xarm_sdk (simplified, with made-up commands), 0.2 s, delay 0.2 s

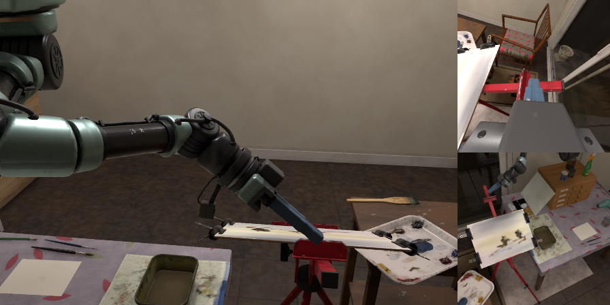R 539 -95 1163, 78 -13 -61, 0 -98 21, 0. Camera 470 -605 1545, -11 89 -43, 99 12 -1
arm.set_servo_cartesian([538.9, -94.7, 1162.5, 161.1, -49.5, 14.7])
arm.set_gripper_position(0)

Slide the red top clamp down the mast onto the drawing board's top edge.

arm.set_servo_cartesian([546.8, -53.9, 1119.8, 160.9, -50.4, 15.0])
